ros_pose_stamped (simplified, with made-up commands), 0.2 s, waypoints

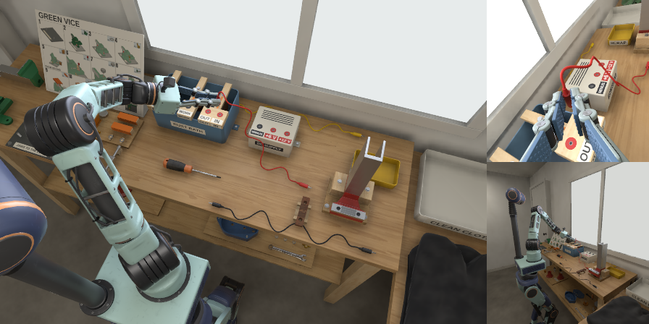R 545 42 213, 51 -73 -45, -83 -55 -5, 12. Base. Camera -104 -283 1091, 46 16 -87, 31 -95 -1
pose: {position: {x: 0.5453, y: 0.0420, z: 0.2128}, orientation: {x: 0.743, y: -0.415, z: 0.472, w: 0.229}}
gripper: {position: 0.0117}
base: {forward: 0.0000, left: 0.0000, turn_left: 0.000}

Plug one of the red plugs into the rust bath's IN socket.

pose: {position: {x: 0.5444, y: 0.0423, z: 0.2088}, orientation: {x: 0.743, y: -0.415, z: 0.472, w: 0.229}}
gripper: {position: 0.0000}
base: {forward: -0.0002, left: -0.0002, turn_left: 0.000}
